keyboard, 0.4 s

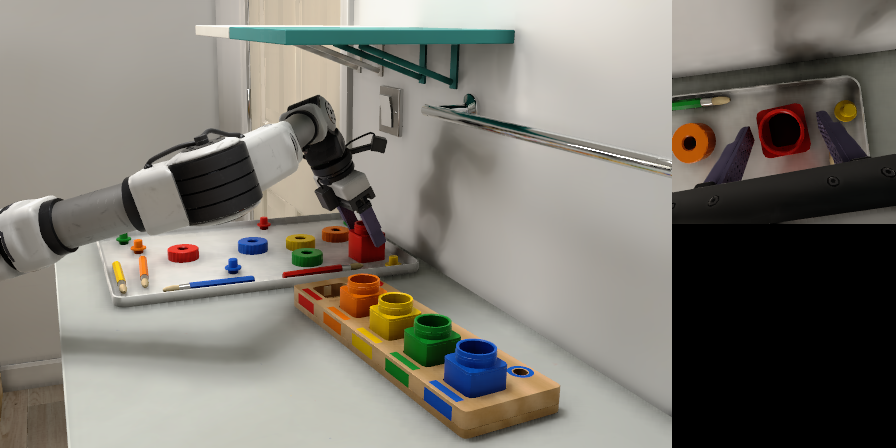R 53 352 1259, 41 89 21, 46 0 -89, 72. Base. Camera 402, 0 26 97, 100 -1 0

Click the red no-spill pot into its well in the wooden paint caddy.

> f3 x30
